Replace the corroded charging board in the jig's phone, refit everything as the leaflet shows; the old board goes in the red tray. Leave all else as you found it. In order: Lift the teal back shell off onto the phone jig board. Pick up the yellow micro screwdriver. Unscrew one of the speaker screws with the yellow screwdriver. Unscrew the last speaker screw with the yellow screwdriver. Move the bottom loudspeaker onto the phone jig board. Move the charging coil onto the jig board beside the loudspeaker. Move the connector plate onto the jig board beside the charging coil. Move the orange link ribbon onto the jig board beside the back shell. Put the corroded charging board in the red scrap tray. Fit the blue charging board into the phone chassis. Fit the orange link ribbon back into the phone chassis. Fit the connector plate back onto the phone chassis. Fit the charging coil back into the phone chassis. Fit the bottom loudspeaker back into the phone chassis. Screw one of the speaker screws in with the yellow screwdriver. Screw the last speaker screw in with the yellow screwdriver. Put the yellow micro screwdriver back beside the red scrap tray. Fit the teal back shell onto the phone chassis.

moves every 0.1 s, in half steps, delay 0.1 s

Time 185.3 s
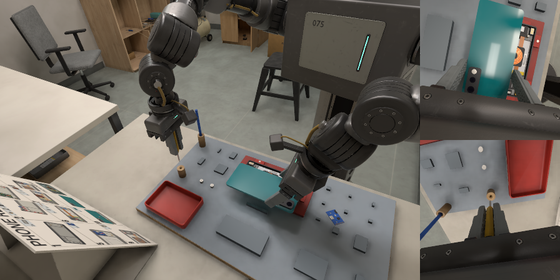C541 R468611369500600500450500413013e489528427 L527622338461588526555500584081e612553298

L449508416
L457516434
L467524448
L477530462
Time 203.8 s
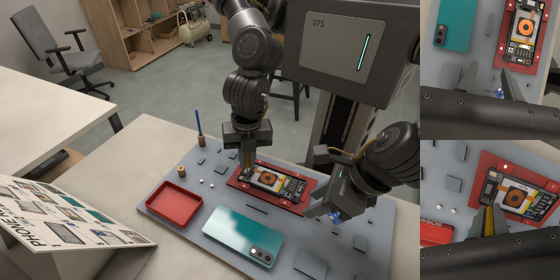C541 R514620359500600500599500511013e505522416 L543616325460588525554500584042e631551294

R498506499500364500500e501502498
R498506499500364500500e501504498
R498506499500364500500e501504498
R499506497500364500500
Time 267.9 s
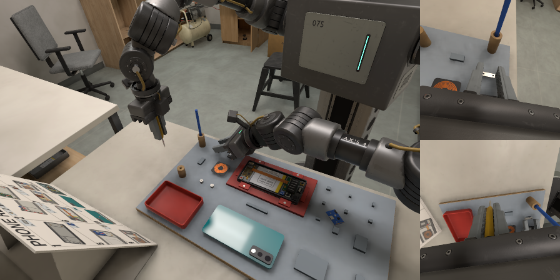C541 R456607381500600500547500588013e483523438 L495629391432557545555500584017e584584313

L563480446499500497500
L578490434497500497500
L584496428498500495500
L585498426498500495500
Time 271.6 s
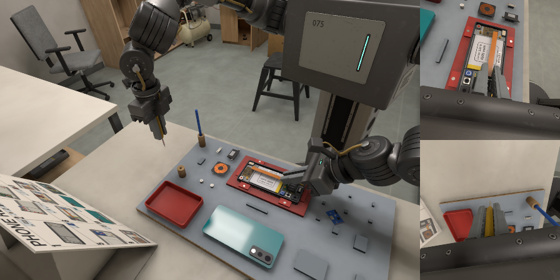C541 R457607381500600500547500588013e483523438 L537627353436565541554500584009e635575293

L465494431
L461500423
L465506431
L470512441
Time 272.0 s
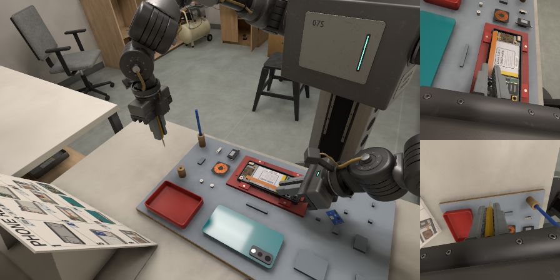C541 R457607381500600500547500588013e483523438 L531626342436565542554500584009e635574293

L477518456
L483520469
L490516480
hold
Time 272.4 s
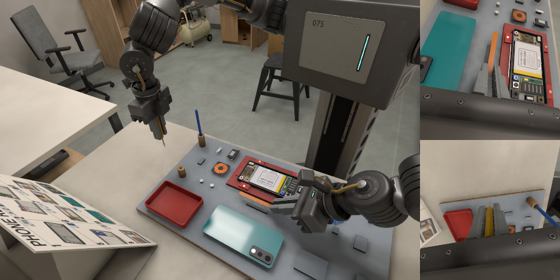C541 R456607381500600500547500588013e483523438 L526629332436565541554500584009e632575293

hold
L500498500
hold
hold
hold
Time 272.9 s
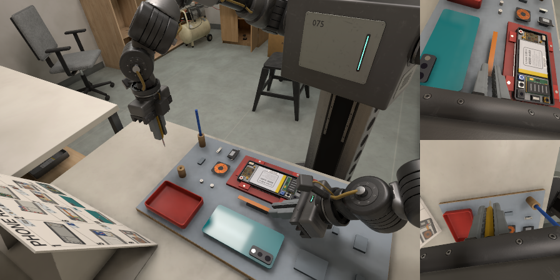C541 R457607381500600500547500588013e483523438 L526630331436565541554500584009e632575293

L500506500
L500510500
L502514501
L502512501502498501500
L502510501
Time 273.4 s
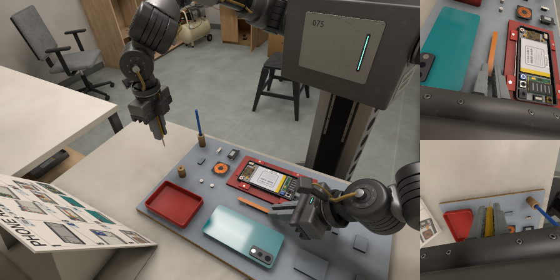C541 R457607381500600500547500588013e483523438 L526631331436565541554500584009e632576293

L500504500500500500510
L500502500500500500507
hold
L500500500500500500500
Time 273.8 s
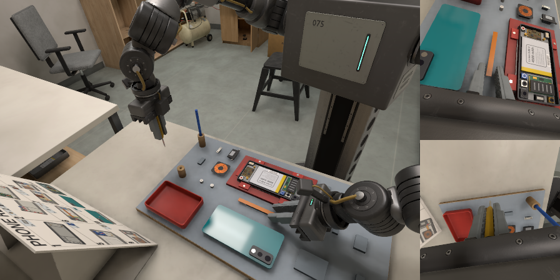C541 R457607382500600500547500588013e483523438 L526633331435564541554500584016e632577294

L500494500
L500478500
L499460504500500500497
L491456526501500503500
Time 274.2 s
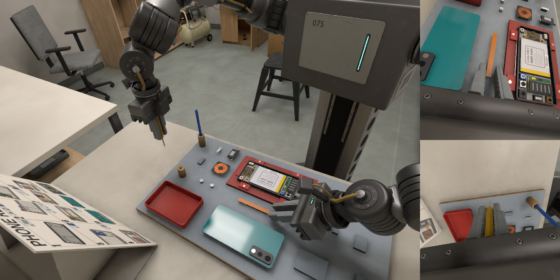C541 R457607381500600500547500588013e483523438 L526630331435564541554500584013e632576293

L478466556
L468482586502502505500e454500505
L461490601504502506500
L461496607506502508500
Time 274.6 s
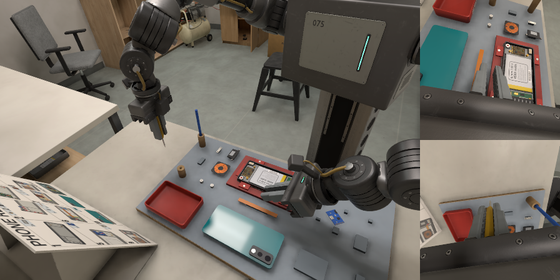C541 R457607381500600500547500588013e483523438 L522624342434562542554500584013e628574294

L463498601506500508500
L469500584
L474502567503500503500
L481506548501500503500
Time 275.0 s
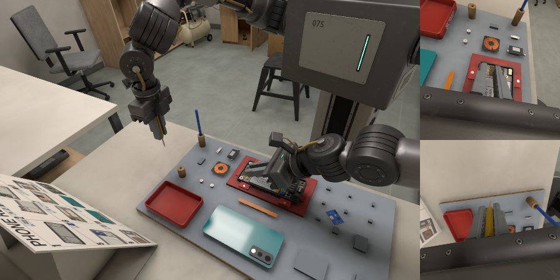C541 R457607381500600500547500588013e483523438 L515624360432558544554500584013e616578296

L488510534
L496508518
L500504506
hold
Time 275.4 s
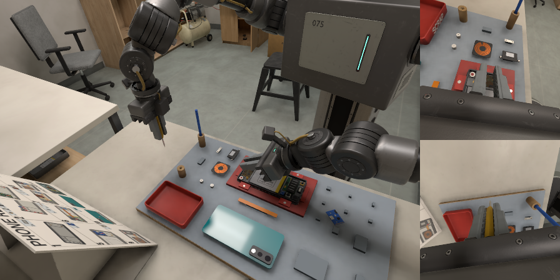C541 R456607381500600500547500588013e483523438 L513626366431558544554500584013e611581298

L500500500
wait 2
L498510499
L499520497
L499526497
L500520500
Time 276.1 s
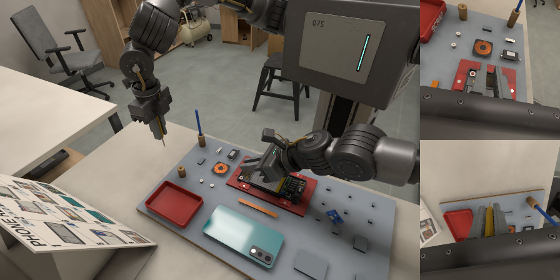C541 R457607382500600500547500588013e483523438 L513628366431558544554500584013e611582299

L500512500
hold
hold
hold
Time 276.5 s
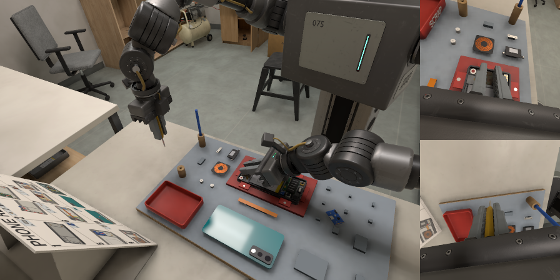C541 R457607382500600500547500588013e483523438 L512630366431557545554500584013e611584299

L500502500500500500487
hold
hold
hold
hold
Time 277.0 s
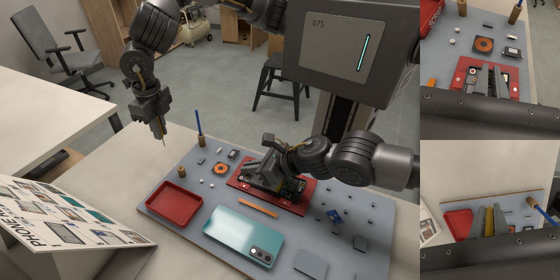C541 R457607382500600500547500588013e483523438 L513630366431557545555500584008e611585299

hold
L501498498
L501494498
L500486500
L498478499
L491468497500498500500
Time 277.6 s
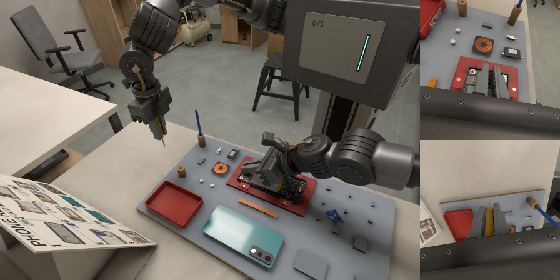C541 R456607381500600500547500588013e483523438 L513629366431557545554500584008e611584299

L480460491501494498500e483466500
L457462479499486497500e469458504
L428478464498478495500e451468513
L404492452498470495500e437482523
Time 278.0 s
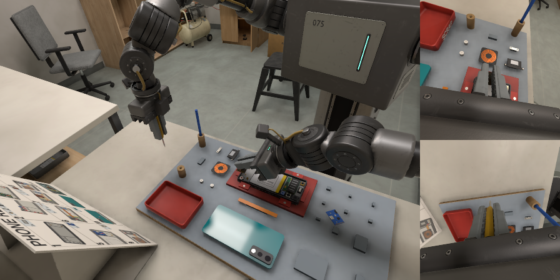C541 R457607381500600500547500588013e483523438 L507622363429558540549500587008e608578299

L395498449498468495500e425486533
L396498447498466495500
L398500447496466494500
L403500451496468494500
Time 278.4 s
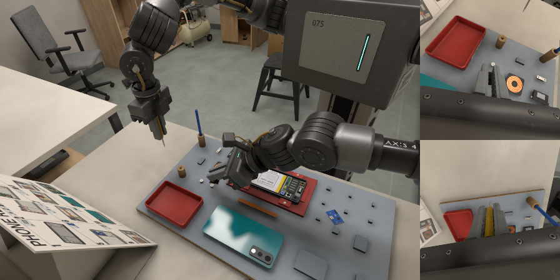C541 R456607381500600500547500588013e483523438 L487622354425562525531499595008e595575304

L413502457498472495500
L428508464499478497500
L440516473
L452520481498496499500
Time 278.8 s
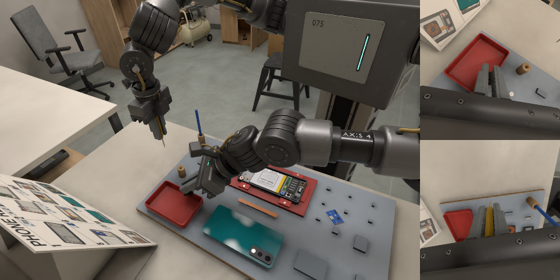C541 R456607382500600500547500588013e483523438 L471622346424564511514500599008e582573313

L464520488
L477514492
L491508497
hold
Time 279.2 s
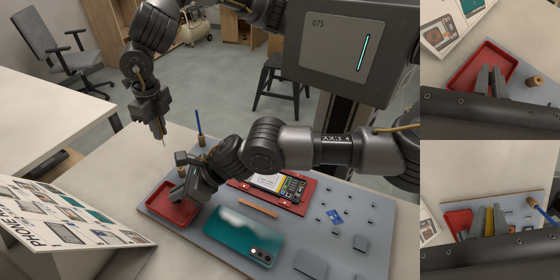C541 R456607382500600500547500588013e483523438 L465626343424565510514500599008e577574317

hold
L503512499
L504524499
L504528499
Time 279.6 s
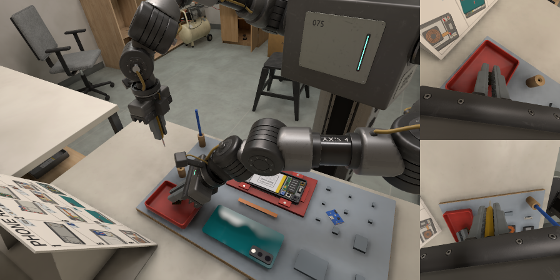C541 R457607382500600500547500588013e483523438 L465627343424565510514500599008e576575318

L504522499
L503516499
L502514501
L500508500
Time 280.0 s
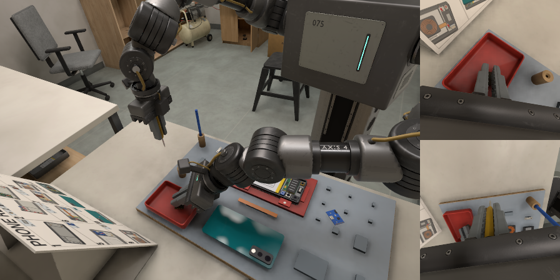C541 R457607381500600500547500588013e483523438 L465631343424565510514500599008e577578317

L500504500502500501510
L500502500500500500507
L500502500500500500500
L500502500
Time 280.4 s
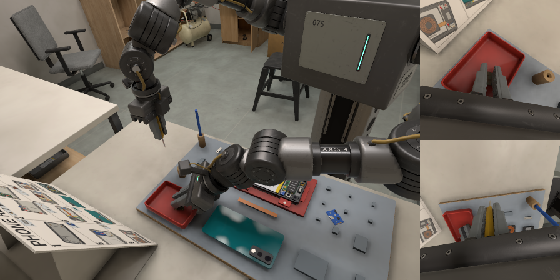C541 R457607381500600500547500588013e483523438 L465632343424564511514500599017e577579317

L500498500
L500480500499500496500
L503458499501498490500
L512442496510488484500
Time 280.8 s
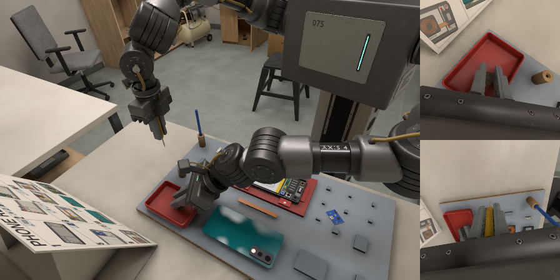C541 R456607381500600500547500588013e483523438 L465630343425565510514500599015e577578318

L528450493522474478500
L551468486540454471500
L570486480554438468500
L582498478561426466500
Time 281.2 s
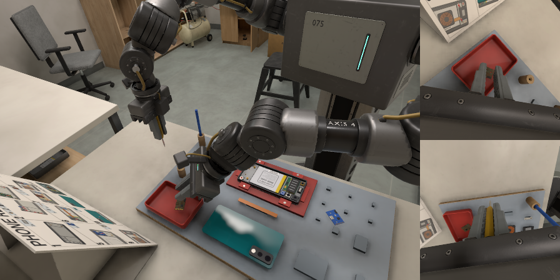C541 R456607382500600500547500588013e483523438 L472622341434574508492481598015e576570317

L586502477559420465500
L586504479554418466500e521492482
L586504479552416467500e524474479
L588504480548414466500e529454476
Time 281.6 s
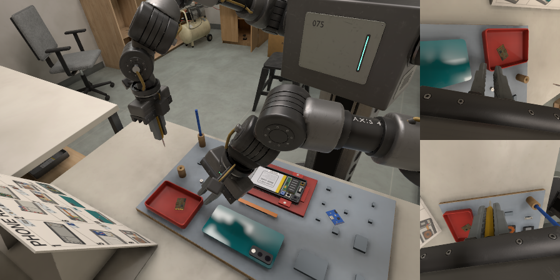C541 R457607381500600500547500588013e483523438 L488622337447584507440456567015e581570313

Re499496497 L591502481545412467500e531436479
L593504483542408466500e534428480
L592504485537406466500e532426486
L592504485533404467500e530422492
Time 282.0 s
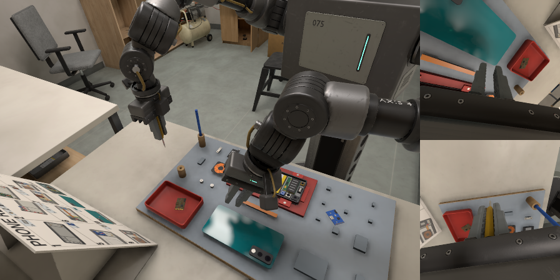C541 R457607381500600500547500588013e483523438 L505622334462592506408461508015e587560309

L591504487528406467500e529426495
L593502488526404469500e528434497
L592502490522402467500e526446498
L590504491517402468500e523454500
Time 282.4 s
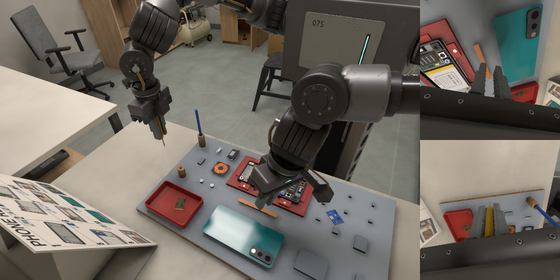C541 R456607382500600500547500588013e483523438 L522623331478597505418484445015e593546307

L590504491512400470500e520452505
L589504493508400471500e517454506
L587502494504400470500e514460507
L582504495500404470500e511470506
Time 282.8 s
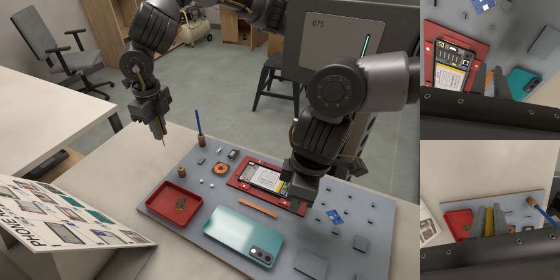C541 R456607381500600500547500588013e483523438 L539624329495600503468501405015e598537308

L576506495497410473500e511474506
L568512494496436480500e516488497
L560518493498462489500e524502487
L546522495499484496500
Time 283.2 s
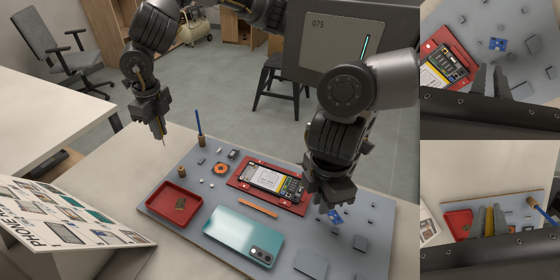C541 R456607382500600500547500588013e483523438 L553625328509600502520500402015e600532308

L534522495501494498500
L518514498
hold
hold
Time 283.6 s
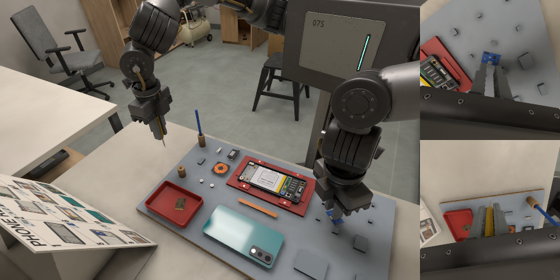C541 R457607381500600500547500588013e483523438 L559629327510599503525500403015e604535305

hold
hold
L510510501500502500500
L518520504500504500500
L516526503
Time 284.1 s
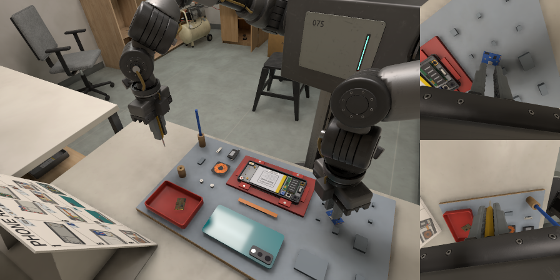C541 R457607381500600500547500588013e483523438 L559629327510599503524500403015e604535305

L508524501
L502520501
L500516500
L500510500
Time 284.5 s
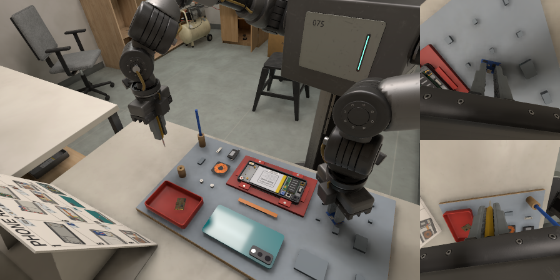C541 R457607381500600500547500588013e483523438 L561634328510599503523500403015e605538304

L500504500500500500485
hold
hold
hold
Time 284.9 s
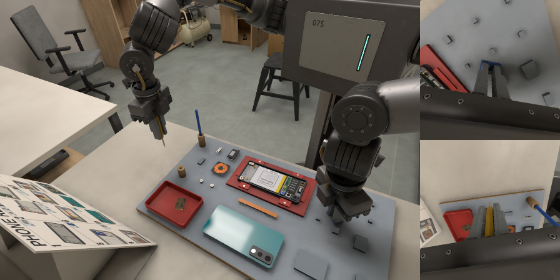C541 R457607382500600500547500588013e483523438 L561635328510599503523500403008e604539304

L502500501
L502494501
L500484500
L499462502
L494448506500504500500
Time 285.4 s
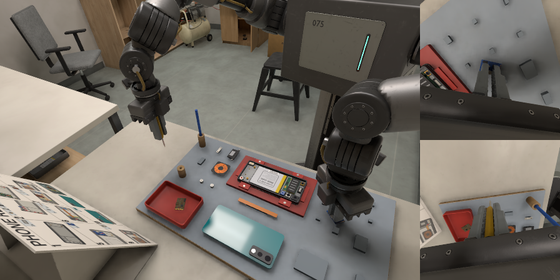C541 R456607381500600500547500588013e483523438 L561633328510599503523500403008e605538304

L473448522500516500500e481456525
L448460541500530500500
L424476560500542500500
L412488571499548502500
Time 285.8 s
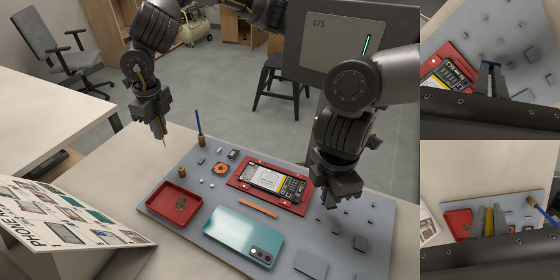C541 R457607381500600500547500588013e483523438 L555624333510599501510500401008e601531308

L406496575499552502500
L406498575499552502500e403492578
L406502575500552500500e407494586
L407504573500550500500
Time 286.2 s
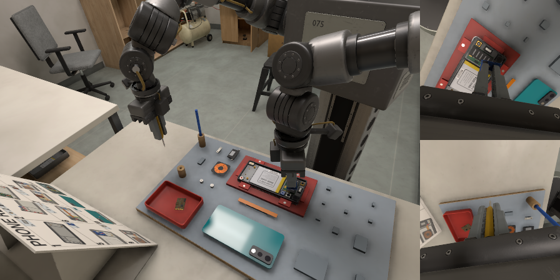C541 R457607381500600500547500588013e483523438 L537623347510599498476500403008e583529321

L416506566500546500500
L427508557500540500500
L444516544500526500500
L456522535499514502500
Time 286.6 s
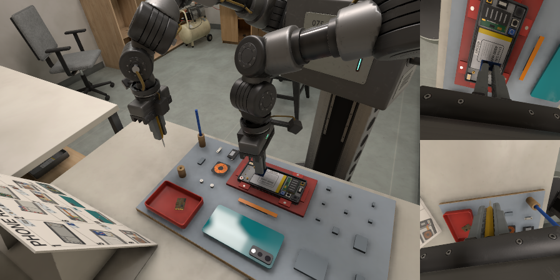C541 R456607382500600500547500588013e483523438 L522624359510599495449501414008e568530337

L468526525499506502500
L478522520
L488514511
hold
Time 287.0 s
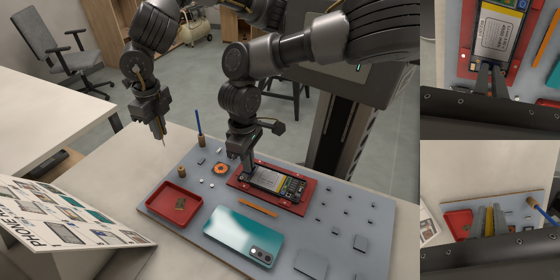C541 R456607381500600500547500588013e483523438 L516629364509599494445500416008e562534344

hold
hold
hold
L500504500
L500508500500498500500
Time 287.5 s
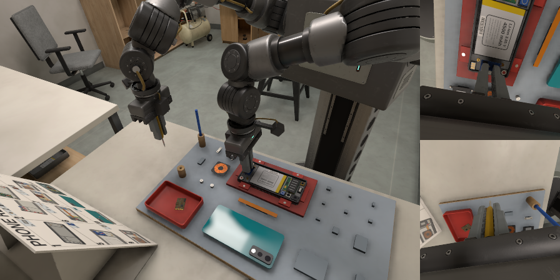C541 R457607381500600500547500588013e483523438 L515629364509599494445500416008e561535345

L502510501
L502508501
L500508500
L500508500
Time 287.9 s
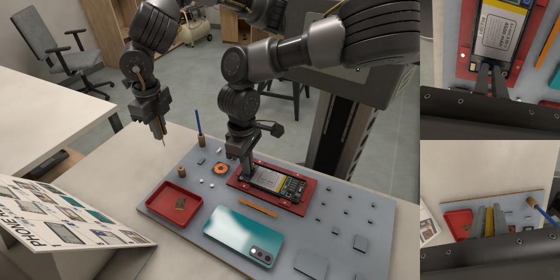C541 R456607381500600500547500588013e483523438 L515631365509599494446500416008e561536345

hold
L500502500500498500510
L500502500500498500505
hold
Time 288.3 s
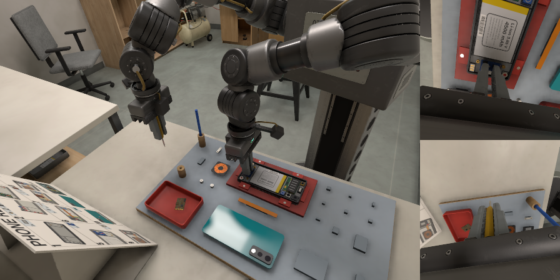C541 R457607382500600500547500588013e483523438 L515632365509599494446500416008e561537345

hold
hold
hold
hold
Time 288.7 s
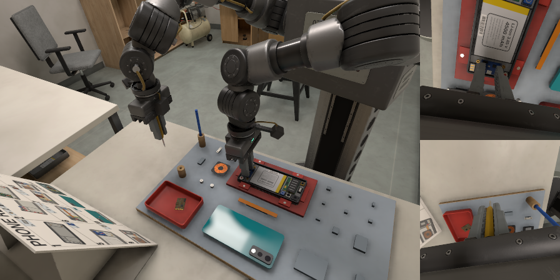C541 R457607382500600500547500588013e483523438 L515632365509599494447500415016e561537345

hold
L500500500
L501488498
L501474496502504501503e508476501
L501462490505520504500
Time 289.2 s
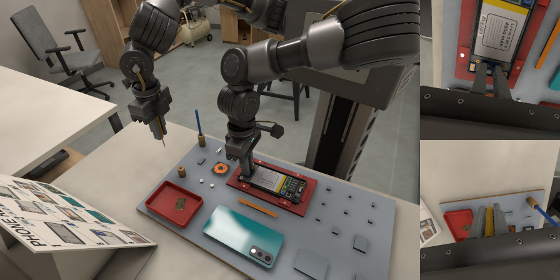C541 R456607381500600500547500588013e483523438 L515631364509599494447500415013e561536345

L504462482507540509500
L505472474511564517500
L507484467514582522500
L507492462512594525500e564478431
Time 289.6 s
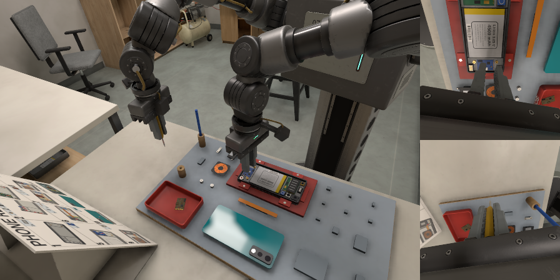C541 R456607382500600500547500588013e483523438 L516625361501600499424500435016e566530340

L507496462509596529500
L505496466504594531500
L505494466501594532500
L505496466498594535500e564498444
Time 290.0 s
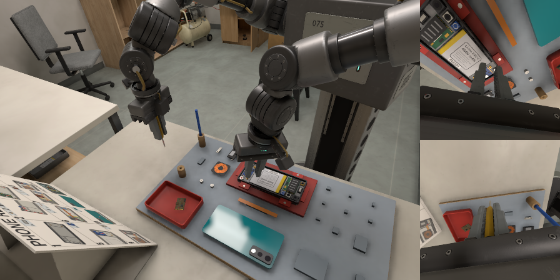C541 R457607382500600500547500588013e483523438 L517624354484598509402484492016e578527327

L505496466493594538500
L507498468490590541500
L508496471485590543500e569524441
L510498472482588545500e572536440
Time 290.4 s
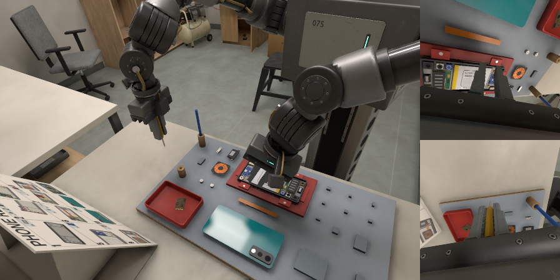C541 R456607382500600500547500588013e483523438 L518623347468593519422463550016e591527316

L510498472480586546500
L510500472477584549500e574548445
L512500472471580553500e572552451
L514502473468578557500
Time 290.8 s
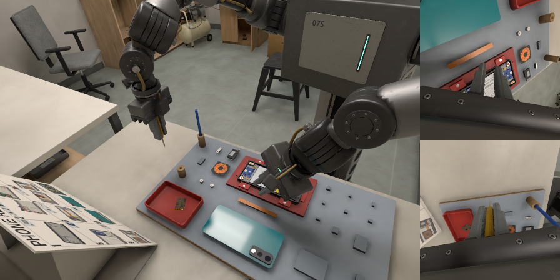C541 R456607381500600500547500588013e483523438 L520623342454584529475456586016e604534306

L516502474465576558500e575554460
L516504474463570557500e571558465
L515504476462564555500
L515510476469552546500
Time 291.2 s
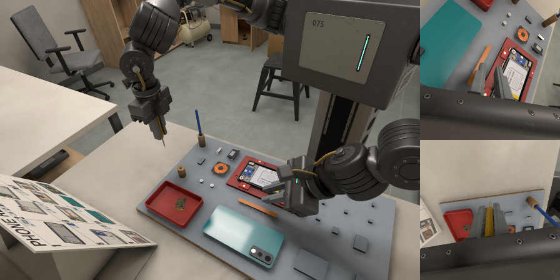C541 R457607381500600500547500588013e483523438 L523623337440571537533480592016e618545298

L515516476478536533500e539542486
L512522477488518517500e529540489
L509520480495508507500e517532493
L506514489e508518496
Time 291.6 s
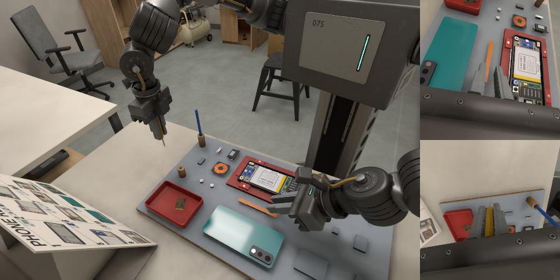C541 R457607381500600500547500588013e483523438 L525626332436564541554500584016e626552295

hold
hold
hold
hold
L503512499500498500500
